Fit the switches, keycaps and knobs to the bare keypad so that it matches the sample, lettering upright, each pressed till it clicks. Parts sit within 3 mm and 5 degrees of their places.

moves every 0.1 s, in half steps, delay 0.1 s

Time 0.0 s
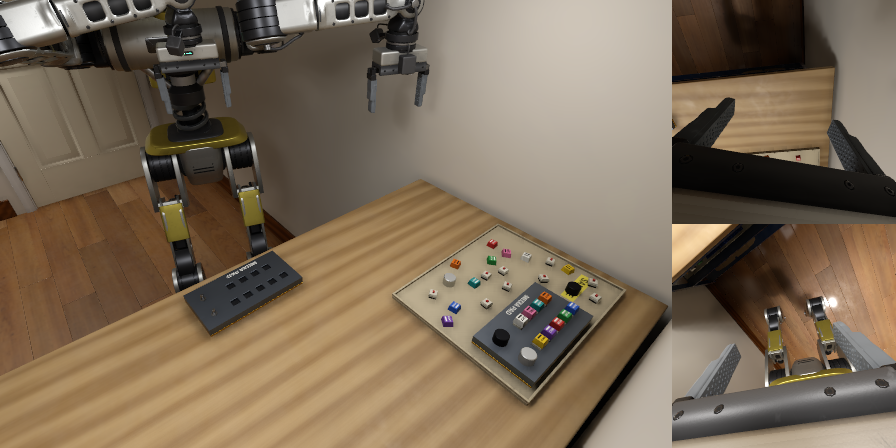C537 R428577454500600500406500466110e368533416 L536584473500600500594500534110e467534453

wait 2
L501498504503502500500
L505496512506504498500
L510494518509506498500e506512498
L513490525513508497500e512516498
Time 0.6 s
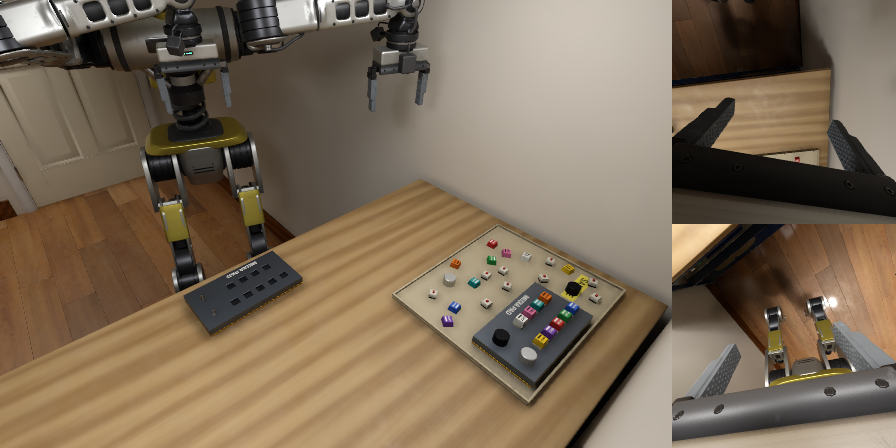C537 R428577454500600500406500466110e368533416 L537583475501600504595498531110e467535453

L514486533519510498500e510524497
L516480539523512497500e513526497
L517476543526514497500e517526499
L517470549530514499500e517532499
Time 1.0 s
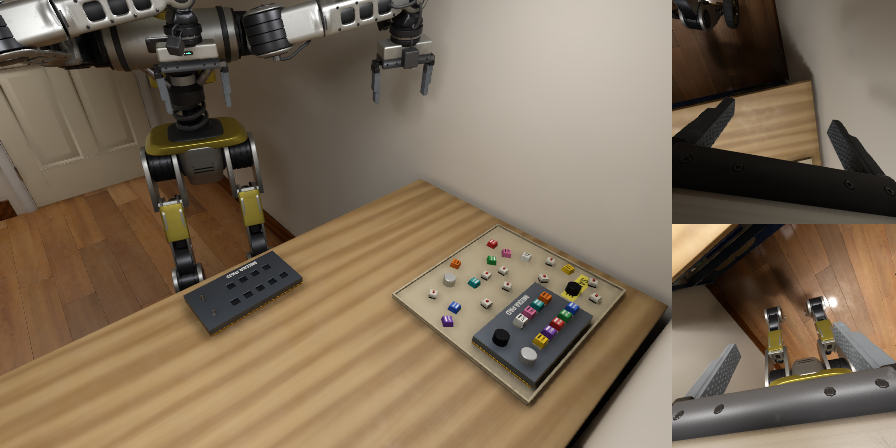C537 R428577454500600500406500466110e368533416 L541578485505597523598491520110e470540452

L516464551536516499500e517538499
L515456553540518501500e518540500
L512446552544518503500e520546502
L507438549549516503500e521550503
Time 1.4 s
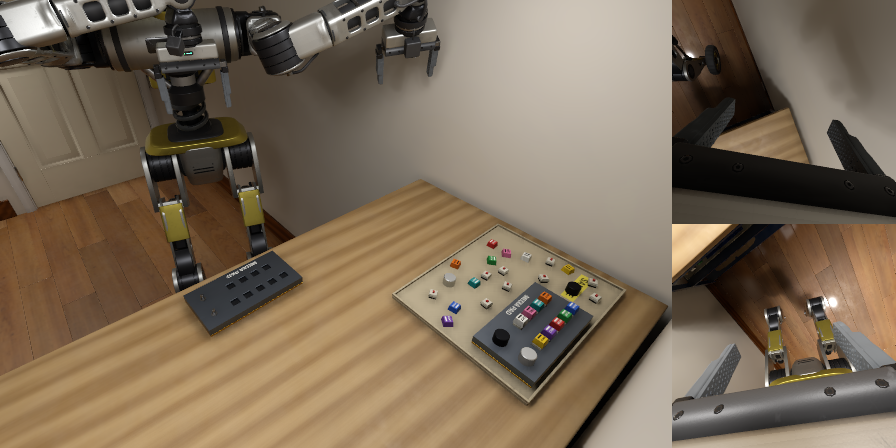C537 R428577454500600500406500466110e368533416 L544567496509585552599488503110e475549452

L501430543555514507500e521556506
L497422534557514510500e524562511
L489414522560512513500e525564515
L479410506564506515500e522562518
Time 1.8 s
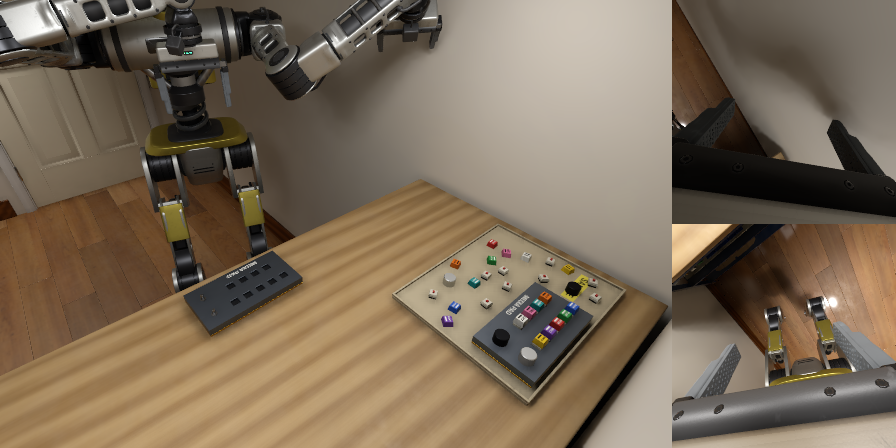C537 R428577454500600500406500466110e368533416 L543551503510560579599496491110e480562455

L470410488570502515500e519566520
L459414469571498517500e519570526
L448422447571492517500e521570532
L439436426572486516500e519570536
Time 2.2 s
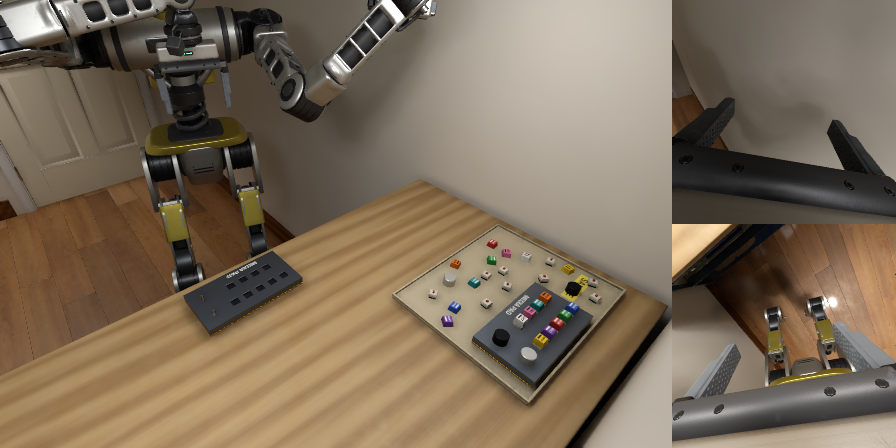C537 R428577454500600500406500466110e368533416 L534532496504513599599514495110e484576460

L430454408573482513500e516572541
L420476390573478507500e514568545
L408494371570480497500e509556539
L392504356565488485500e497540525
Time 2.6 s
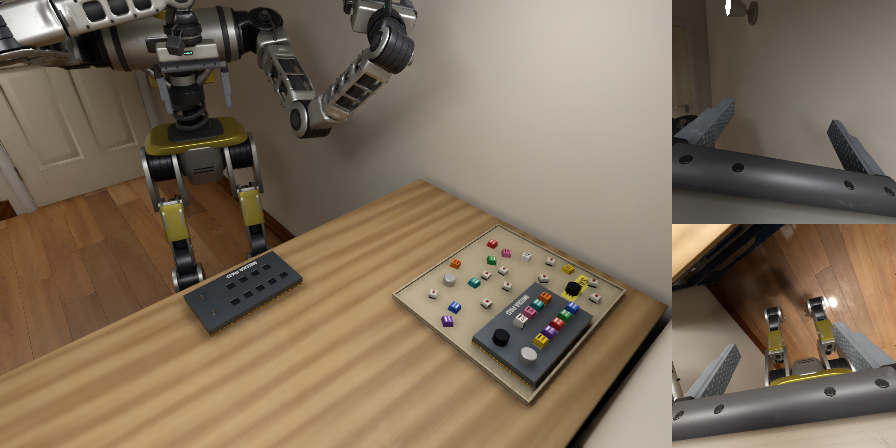C537 R428577454500600500406500466110e368533416 L516526471490459591597515517110e487591469

L375518351561494473500e487528513
L359536357556496464500e485520507
L338542382549494449500e491512505
L323534420533492427500
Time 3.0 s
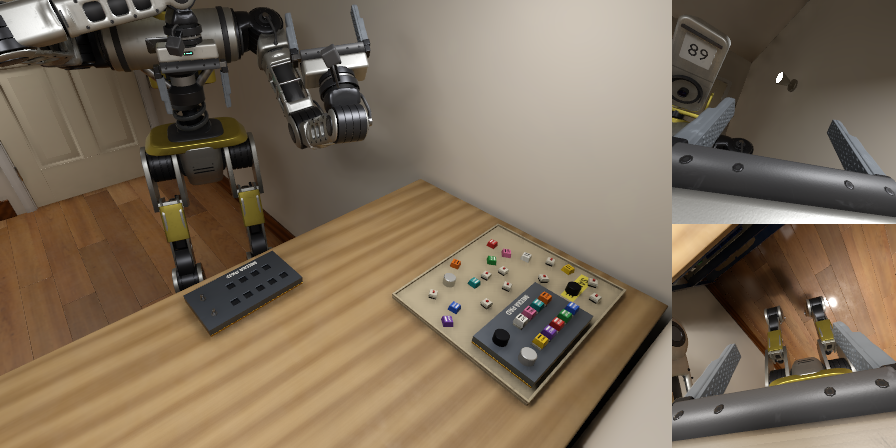C537 R428577454500600500406500466110e368533416 L485533441471430566596480521110e484595471

L324532453517492414500
L338546470507490411500
L356566479502488411500
L375586481499488413500
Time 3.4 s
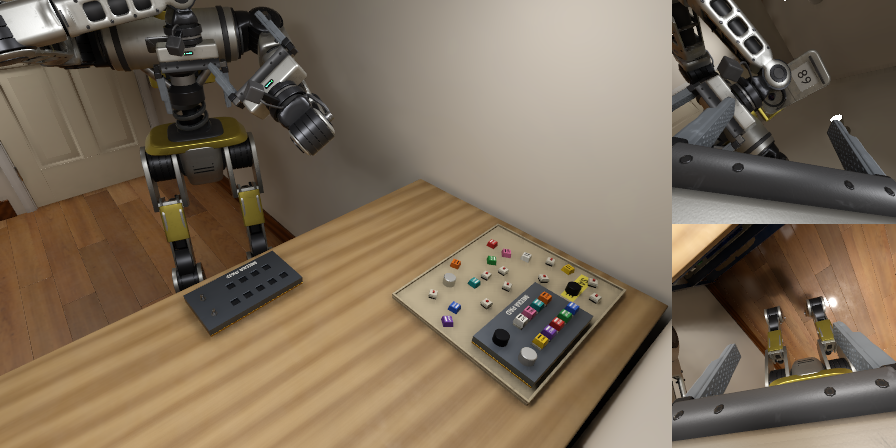C537 R428577454500600500406500466110e368533416 L449544433429459557561424523110e487591469

L391598478492486418500
L401598470476486427500e507458476
L414592462461490434500e502442467
L435588458453494440500e496438467
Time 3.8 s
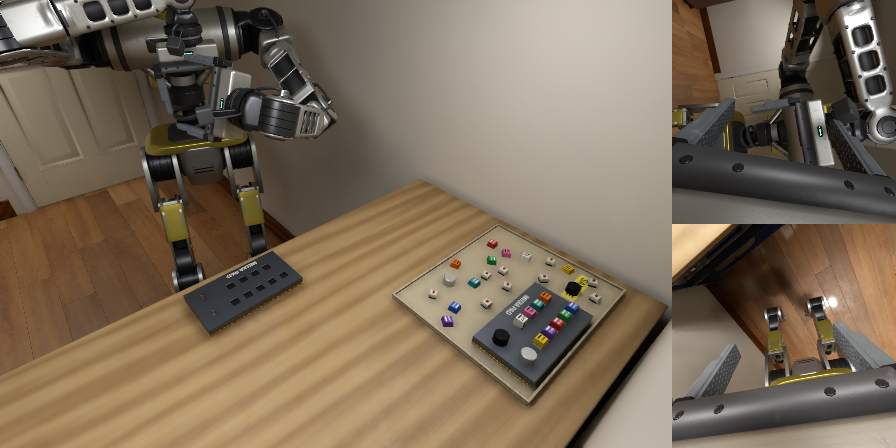C537 R428577454500600500406500466110e368533416 L427565426415513551510409540110e489582465

L459586456449500444500e494436471
L482584456447504445500e495438475
L502576452450506445500e495444481
L521566449453510448500e494446484
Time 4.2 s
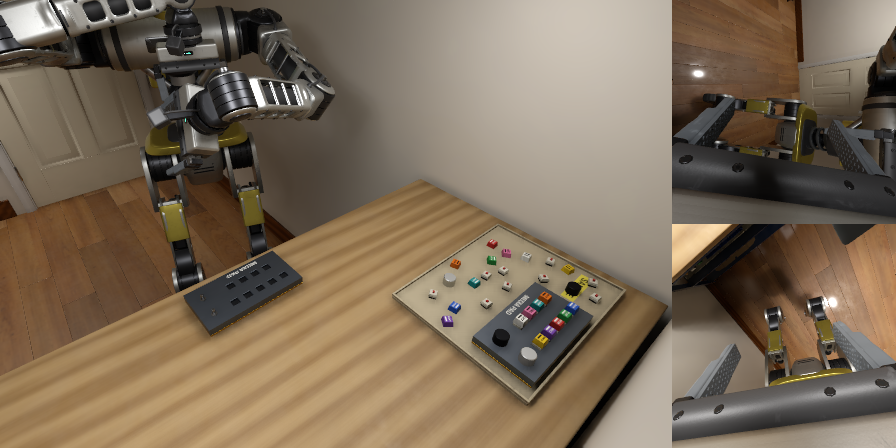C537 R428577454500600500406500466110e368533416 L423586415437568536476438575110e487569459

L533556449458512452500e494448487
L543544452462512454500e494454489
L549532452464514457500e494460492
L551522455470514460500e496460495
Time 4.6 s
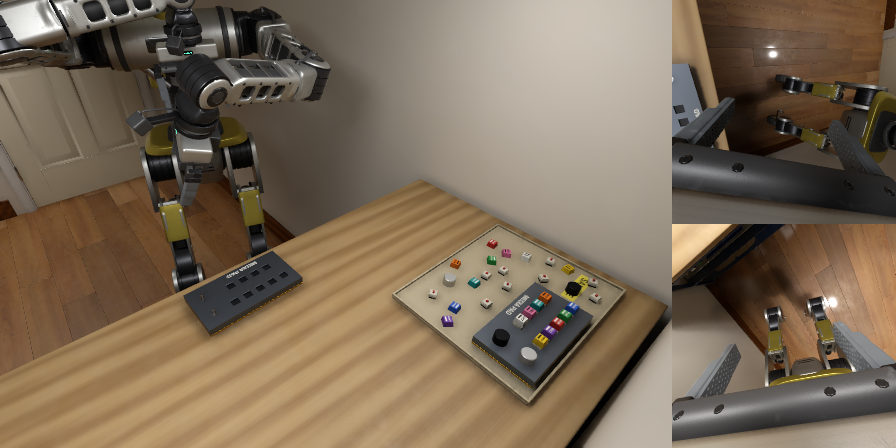C537 R428577454500600500406500466110e368533416 L433595404468593518469472591110e486559457

L551514458474514465500
L548506464479512468500
L541502469482510471500
L534500475484508477500
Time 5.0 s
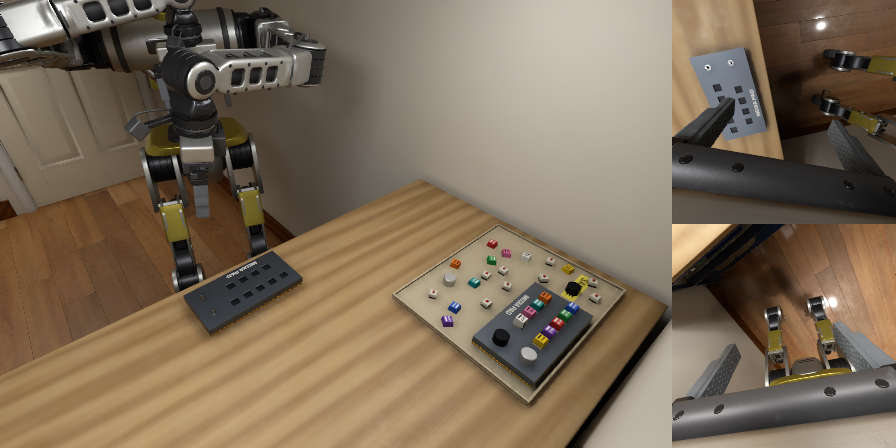C537 R428577454500600500406500466110e368534416 L442597397490599506473491596110e484553456

L526498481489508483500
L520496486493506488500
L511498494496502493500
L503498497
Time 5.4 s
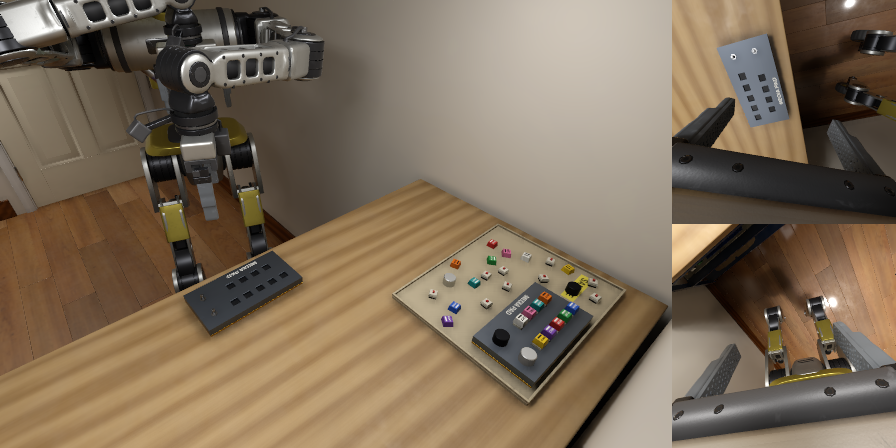C537 R428577454500600500406500466110e368534416 L447596394500600500476500597110e484551456

hold
L500500500
hold
B500500501
B500500508
B500500522
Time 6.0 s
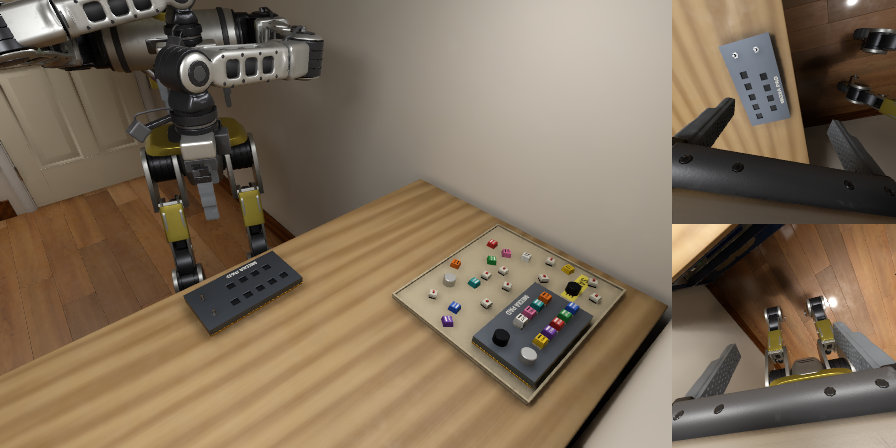C537 R428577454500600500406500466110e368534416 L447596394500600500476500597110e485550456

B500500538
L504500502 B500500551
R501500502 B500500560
R501500502 B500500566
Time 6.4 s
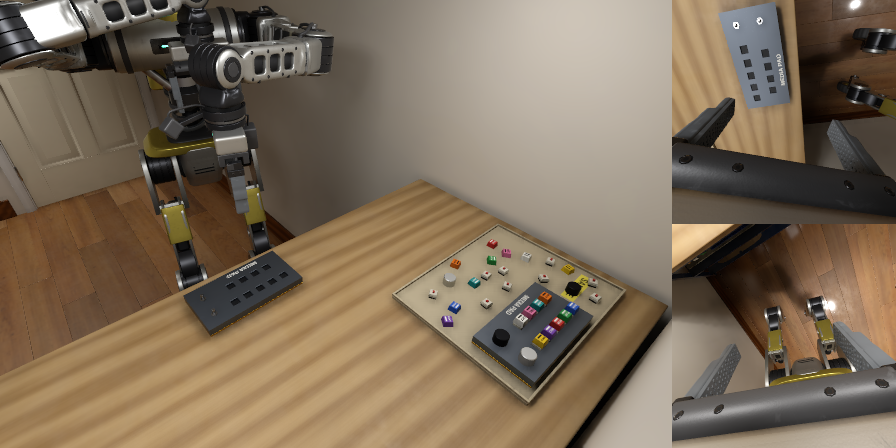C537 R436577458500600500411500454110e384534413 L463596402500600500464500593110e493550470

L500500500 B500500568
B500500567
B500500562
B500500553
